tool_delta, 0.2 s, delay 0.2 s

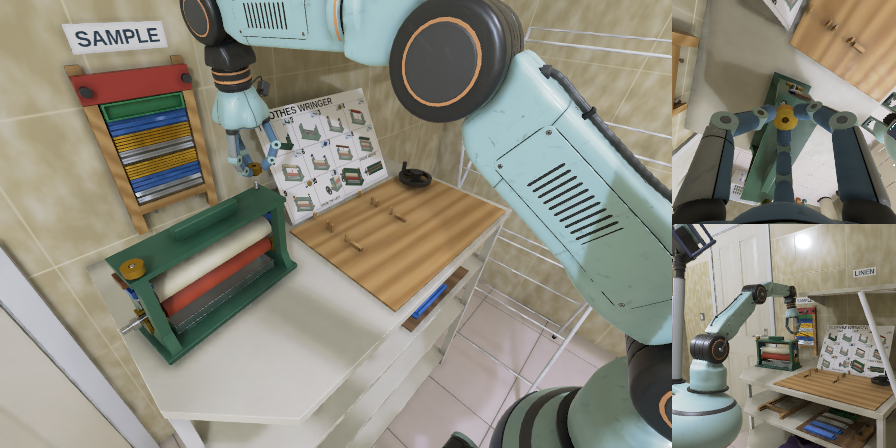R -153 283 563, 5 99 10, 68 4 -73, 23, tips 0 -18 146, 18 10 146, -16 9 146. Base. Camera 524, 2 60 80, 100 -3 0

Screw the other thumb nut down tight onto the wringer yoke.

R499499504500500500485t500507497i489494495m511495495 B500500500
